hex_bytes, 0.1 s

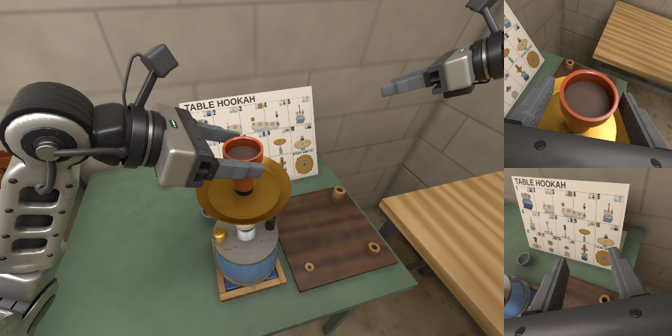R 288 191 449, -58 57 58, 70 0 71, 46. L -15 210 259, 79 47 39, 44 0 -90, 74. Base. Head 0 43. Camera 560, 0 68 73, 100 0 0

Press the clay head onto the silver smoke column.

80080080080080080094A80080080080080080053D800800800800800
